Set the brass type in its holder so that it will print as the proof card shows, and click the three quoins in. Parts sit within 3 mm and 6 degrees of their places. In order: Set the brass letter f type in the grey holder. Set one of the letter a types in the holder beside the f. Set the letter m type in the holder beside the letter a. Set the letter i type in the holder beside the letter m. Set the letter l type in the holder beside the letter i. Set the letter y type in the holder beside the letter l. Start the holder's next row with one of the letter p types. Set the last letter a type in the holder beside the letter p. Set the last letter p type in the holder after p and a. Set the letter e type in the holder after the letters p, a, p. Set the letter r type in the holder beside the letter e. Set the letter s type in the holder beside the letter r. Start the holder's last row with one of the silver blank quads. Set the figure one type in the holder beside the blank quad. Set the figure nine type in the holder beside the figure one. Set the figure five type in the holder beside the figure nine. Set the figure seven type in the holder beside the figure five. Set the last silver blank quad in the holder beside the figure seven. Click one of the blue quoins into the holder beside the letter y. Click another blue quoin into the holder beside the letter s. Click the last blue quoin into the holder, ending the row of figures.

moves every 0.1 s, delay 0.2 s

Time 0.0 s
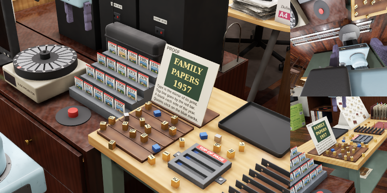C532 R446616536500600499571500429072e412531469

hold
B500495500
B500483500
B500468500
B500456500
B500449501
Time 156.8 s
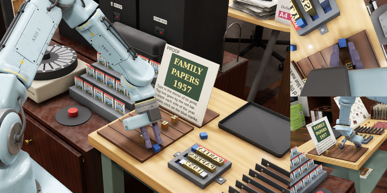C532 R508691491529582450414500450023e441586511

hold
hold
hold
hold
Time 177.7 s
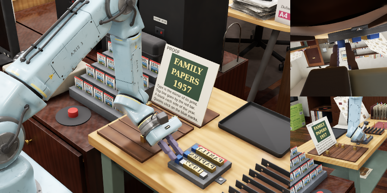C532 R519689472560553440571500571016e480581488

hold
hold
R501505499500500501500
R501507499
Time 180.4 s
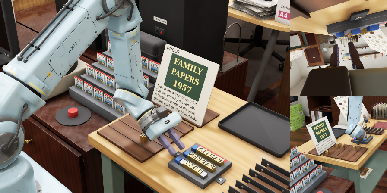C532 R518680472559553440571500570023e476572484

R487473514500500500537
R488480512
R492489509
R496495504
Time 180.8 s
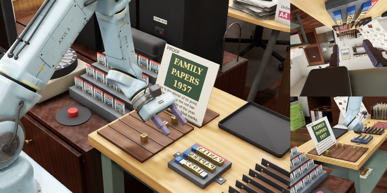C532 R513668477560553440571500571070e468563482

hold
hold
R500500500
hold
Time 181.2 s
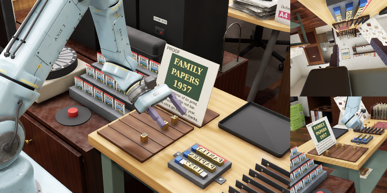C532 R512666479560553440571500571072e467562482

hold
hold
hold
hold
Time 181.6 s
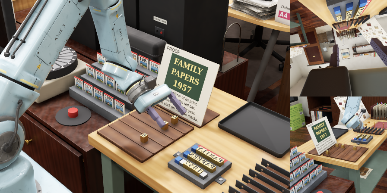C532 R512666479560553440571500570072e467562482

hold
hold
hold
hold
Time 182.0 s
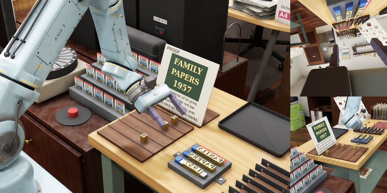C532 R512666479560553440571500570072e467562482

done
